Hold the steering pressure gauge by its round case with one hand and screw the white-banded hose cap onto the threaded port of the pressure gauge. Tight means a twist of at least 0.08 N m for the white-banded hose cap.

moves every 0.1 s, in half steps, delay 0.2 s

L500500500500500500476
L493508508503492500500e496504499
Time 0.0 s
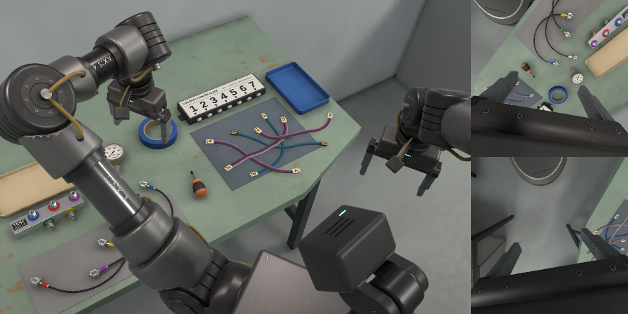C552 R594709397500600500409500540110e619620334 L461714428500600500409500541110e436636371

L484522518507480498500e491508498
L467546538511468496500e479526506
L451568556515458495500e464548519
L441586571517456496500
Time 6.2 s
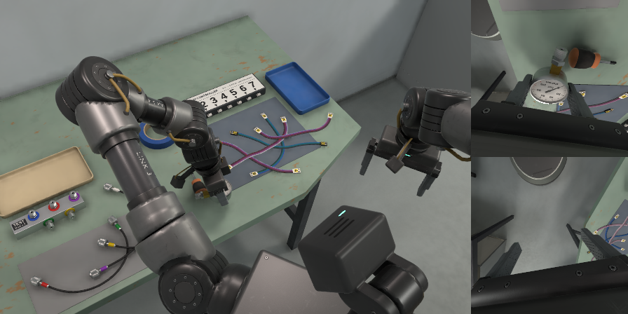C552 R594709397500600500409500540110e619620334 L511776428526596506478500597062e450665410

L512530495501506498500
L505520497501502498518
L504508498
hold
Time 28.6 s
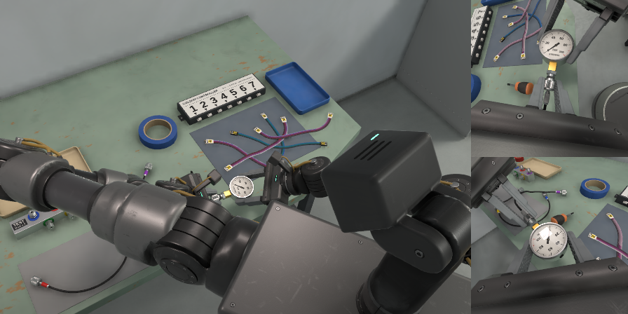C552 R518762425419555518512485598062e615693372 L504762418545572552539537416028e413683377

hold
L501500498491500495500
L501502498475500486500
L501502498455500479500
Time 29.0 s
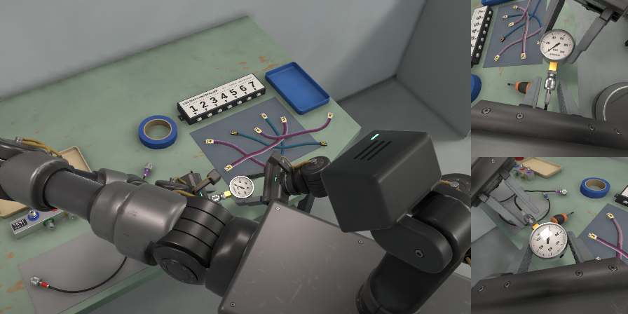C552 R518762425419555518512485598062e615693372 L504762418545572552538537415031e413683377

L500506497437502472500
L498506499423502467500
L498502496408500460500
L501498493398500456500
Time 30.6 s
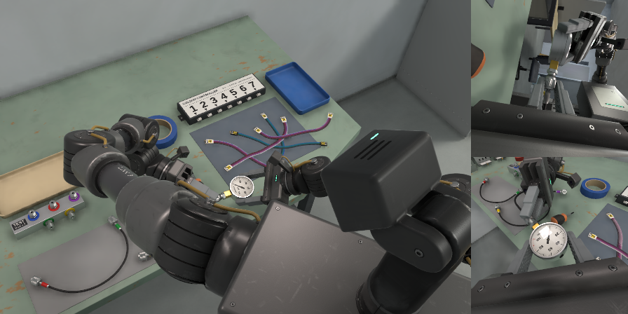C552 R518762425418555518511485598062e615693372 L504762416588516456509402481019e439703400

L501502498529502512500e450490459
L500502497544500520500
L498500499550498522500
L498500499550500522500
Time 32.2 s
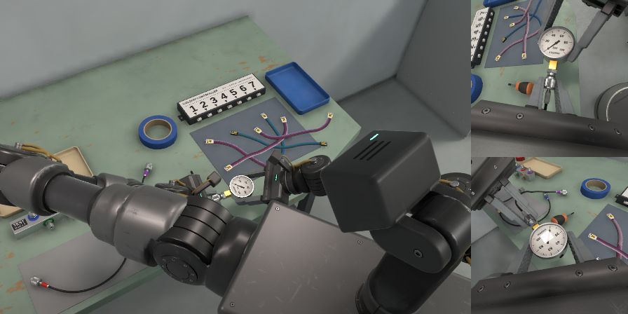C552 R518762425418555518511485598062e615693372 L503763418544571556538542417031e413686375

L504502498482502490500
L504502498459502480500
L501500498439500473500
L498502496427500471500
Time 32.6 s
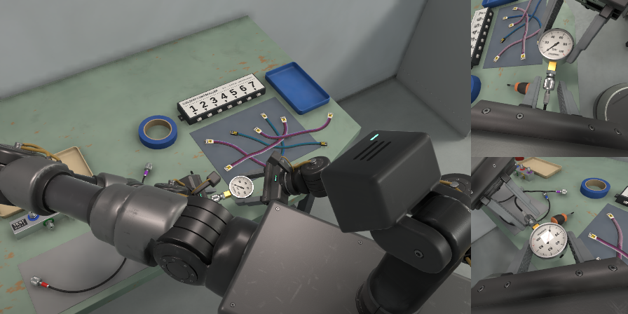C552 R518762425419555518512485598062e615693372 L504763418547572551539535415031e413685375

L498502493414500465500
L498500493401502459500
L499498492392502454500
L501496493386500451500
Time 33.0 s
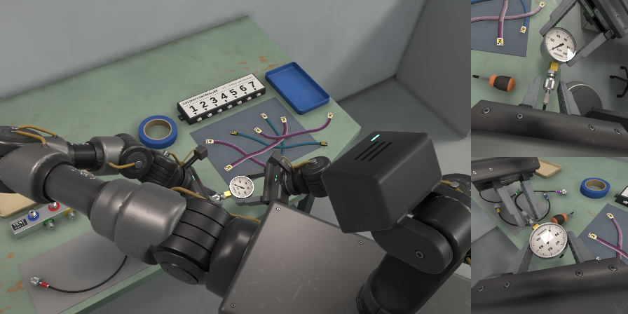C552 R518762425419555518512485598062e615693372 L504763418564576512540481411031e414678379

L502494494401500456500
L505492497424500466500
L505494497444500475500
L505496494452502479500
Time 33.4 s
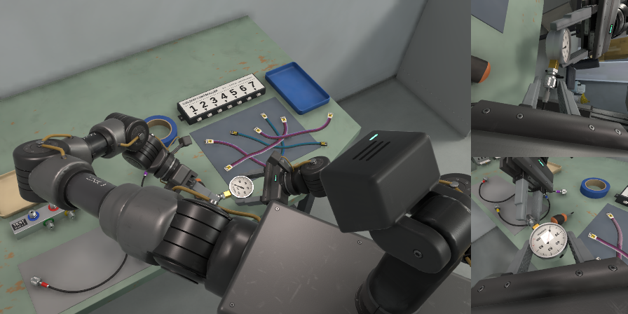C552 R518762425419555518512485598062e615693372 L504763417584542466522416451031e425698388

L504496495453502478500
L503494500463500484469
L502496504478500492500
hold
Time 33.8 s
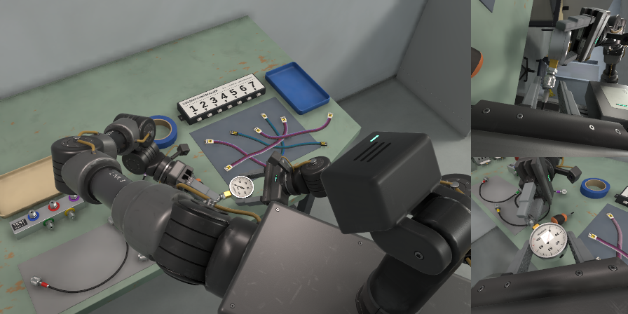C552 R518762425419555518512485598062e615693372 L504762417588518457509403478031e438704399

R500498497502500501500
L503498497
hold
L503500497510500504500
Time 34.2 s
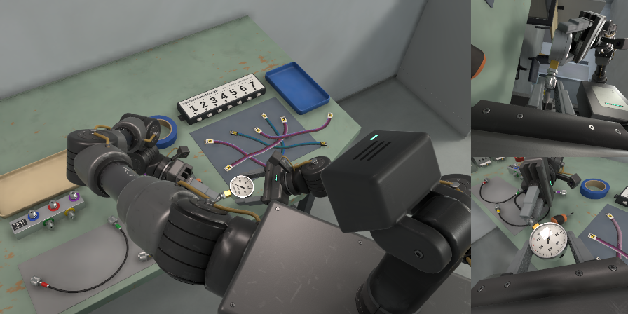C552 R518762425418554518512485598062e615694372 L504762417588516456508402481019e441703401

L503502497526500512500e446490453
L500500497542500518500
L498498499548500521500
L500500500548500521500
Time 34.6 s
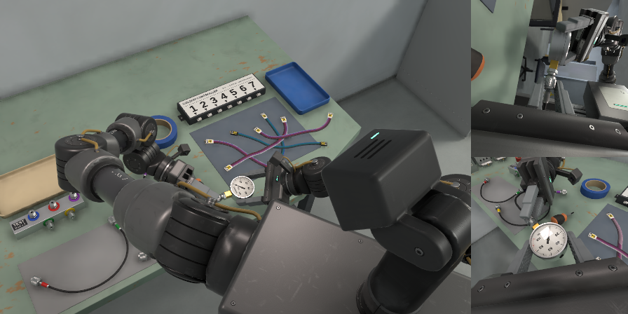C552 R518762425418554517511485598062e616694372 L504763417587525458513405471019e436703397

L500502503559500527500
L499506504582500537500
L499504504601500545500
L499498502608498546500
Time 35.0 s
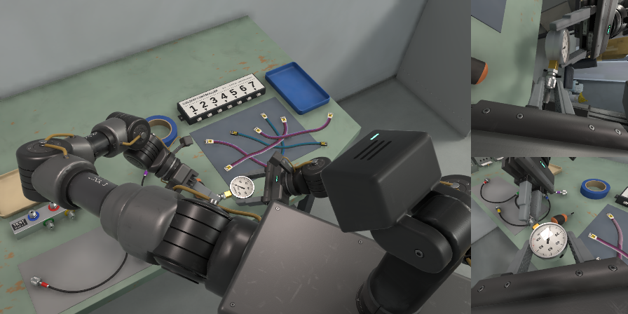C552 R518762425418554517511485598062e615694372 L504763417580553473528426438019e423696387

L500494503604500545500
L499496504591500539500
L500498506576502532500
L500498506569502528500
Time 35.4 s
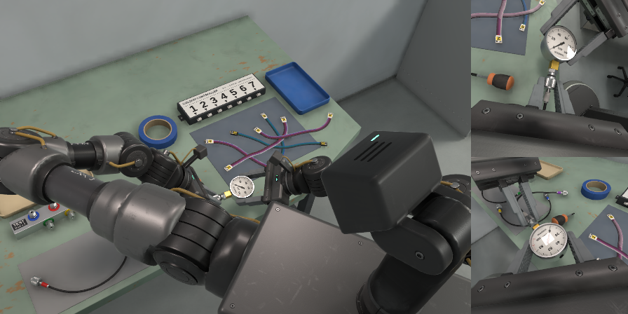C552 R518761425418554517511485598062e615693372 L504763418556578528542503409019e413678378

L500496503554502523500
L498496499531502513500
L501498498512502505500
hold
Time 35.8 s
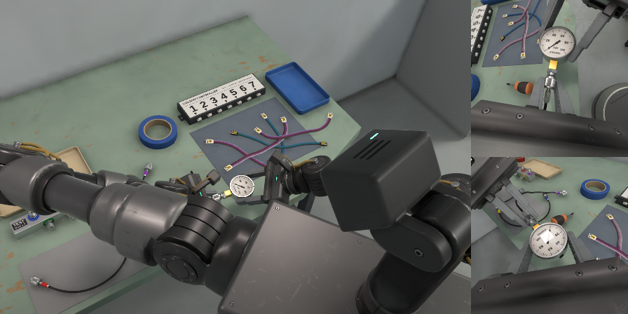C552 R518761425418554517511485598062e615693372 L503763419544571554539540417019e413684375

hold
L503500500501502498512
hold
hold
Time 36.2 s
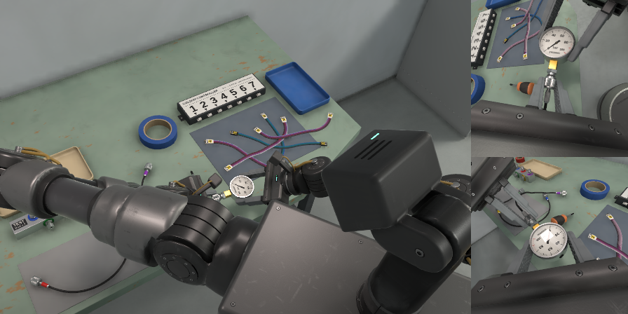C552 R518761425418554518511485598062e615694372 L503763419543571556538542417019e413686374

L500500500500500500500
L500500500496500499500
L504500501478502489500
L506502500456502478500
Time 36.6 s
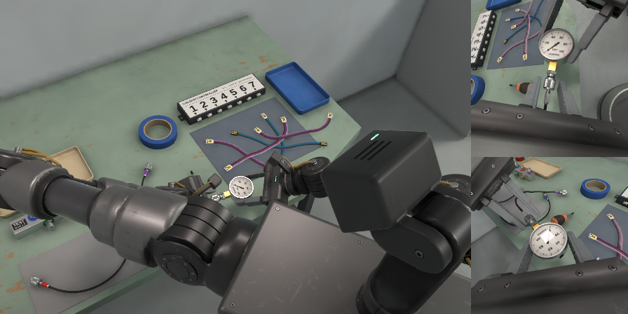C552 R518762425418555518511485598062e615694372 L504763418544570556538542417031e413686374

L501502498438502470500
L501504496425502467500
L500502494408502462500
L499500492395502456500
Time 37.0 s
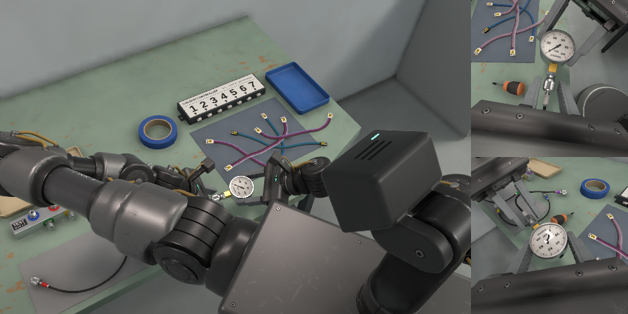C552 R518762425418555518511485598062e615694372 L504763418556576533541510409031e413680377

L498496493388502452500
L501496493390502452500
L507492495409502461500
L508492497436502470500
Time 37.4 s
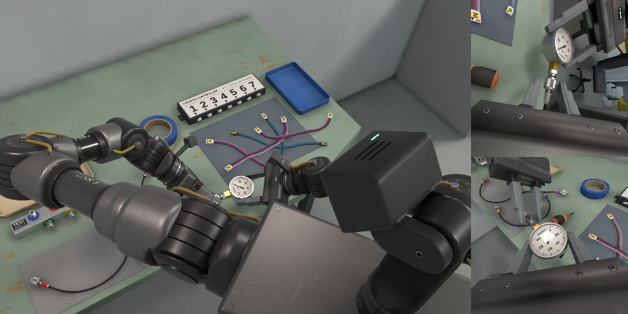C552 R518762425418555518511485598062e615694372 L504763417579556477529432433031e420692384

L505494497452502479500
L502496494458502482500
L504496495459502483500
L504498498462502483469
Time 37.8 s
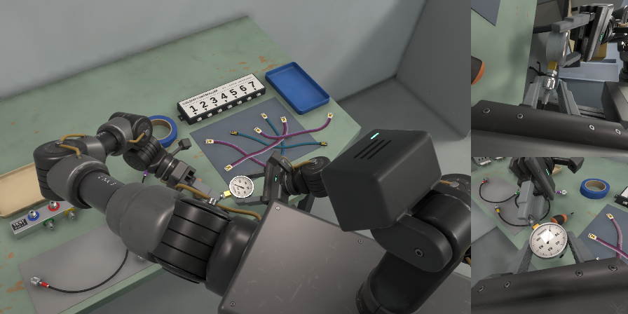C552 R518762425418555518511485598062e615694372 L504762417587530460515408464031e432702393

L503498503475500489500
hold
hold
L500498494503502500500
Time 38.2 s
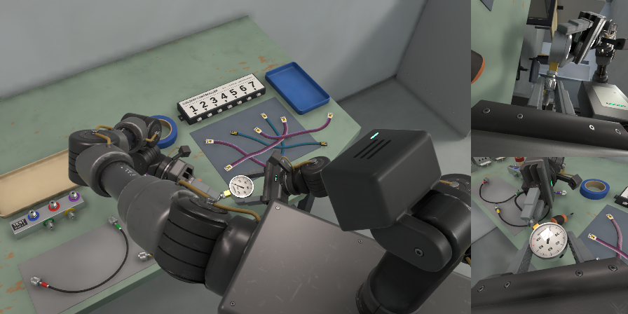C552 R518762425418554518512485598062e615694372 L505762417588515456507402481019e441704401

L500500494514502505500
L501502498528500514500e440494450
L500502500538498517500
L498498499540498519500
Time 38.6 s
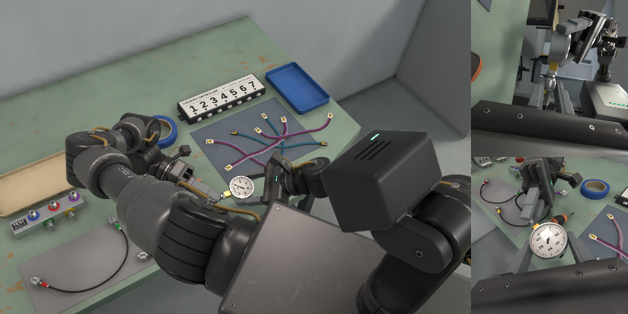C552 R518762425418554518512485598062e615694372 L505762417588520456509404475019e440704400

L498498499541500517500
L499500502544500520500
L499506502564500530500
L497506503592498540500
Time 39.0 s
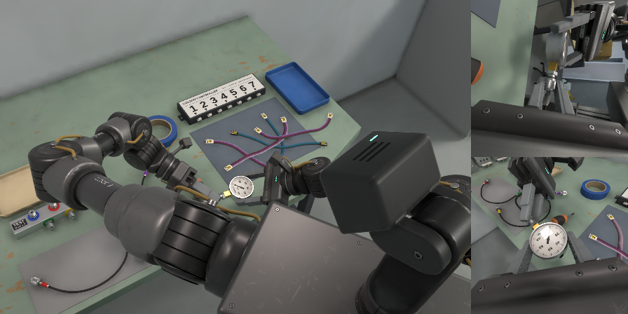C552 R518762425418554518511485598062e615694372 L505762417584541465521416450019e427700389

L497502503608498546500
L497496503608498546500
L499496504598498543500
L500498506580498536500
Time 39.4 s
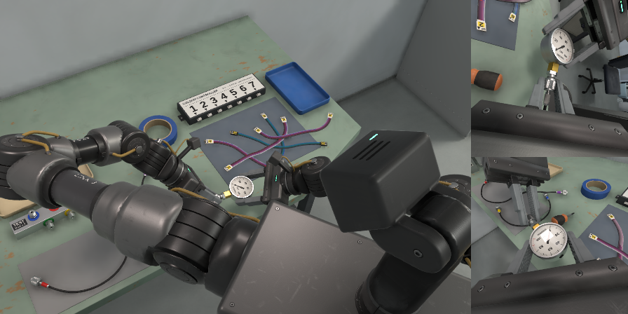C552 R518761425418554517511485598062e615694372 L505763418566575510539478411019e414681379

L500498506570500529500
L500496503564500527512
L498496499544500520500
hold
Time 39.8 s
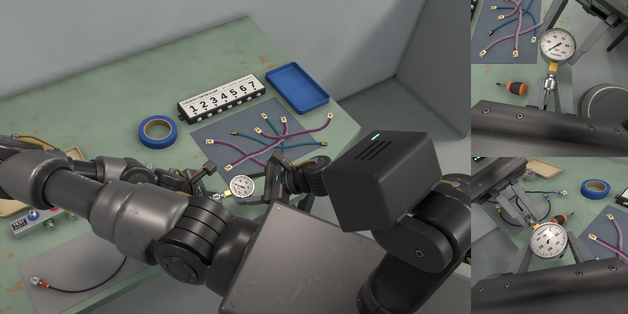C552 R518761425418555517510485598062e615693372 L504763419548572550539533414019e413684375

hold
L503502500497500497500
L504502498478502489500
L503502497455502479500
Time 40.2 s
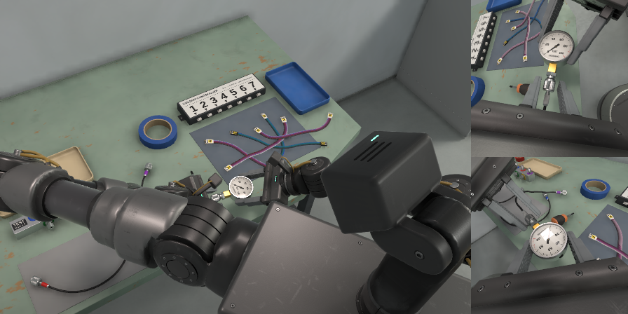C552 R518762425418555518511485598062e615694372 L504763419545570556538541417031e413687373

L500500497437502472500
L498502496424502468500
L500502494412502464500
L500500494399502457500
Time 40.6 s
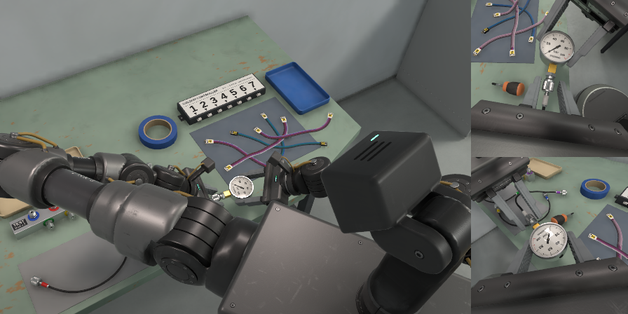C552 R518762425418555518511485598062e615694372 L505763418556576533541509409031e413680377

L499498492391502455500
L500494494389502454500e563598550
L504492495408502460500
L507492498433502471500
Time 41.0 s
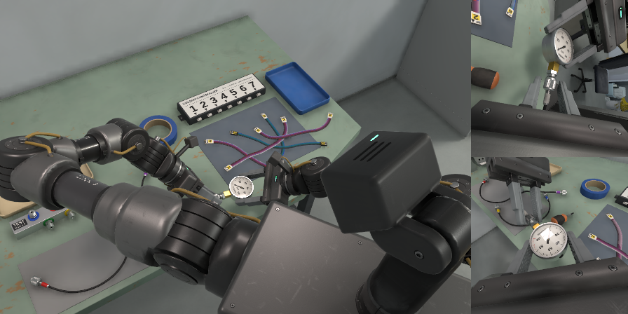C552 R518762425418555518511485598062e615694372 L504763417579557478530433432031e420692384

L507494495450502478500
L504494495456502480500
L502496494456502480500
L503496500462500483469
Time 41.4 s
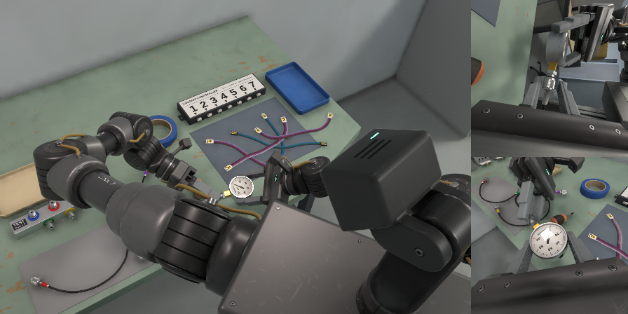C552 R518762425418555518511485598062e615694372 L505762417587530460515408464031e432702393

L503498503477500490500
L502498501
hold
L501498496504500501500
